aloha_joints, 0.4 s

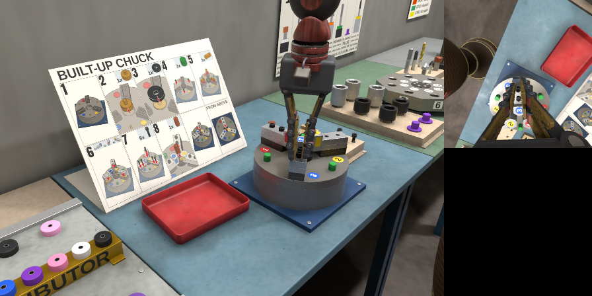R joints -39 4 36 104 1 37 86, 389 299 156, -2 0 -100, 74 68 -1, 11. Torso joints 205. Camera -93 780 507, 75 -47 -47, -53 -85 1
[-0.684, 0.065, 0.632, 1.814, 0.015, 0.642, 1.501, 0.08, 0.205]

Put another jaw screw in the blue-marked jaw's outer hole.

[-0.683, 0.060, 0.632, 1.817, 0.004, 0.631, 1.959, 0.20, 0.205]
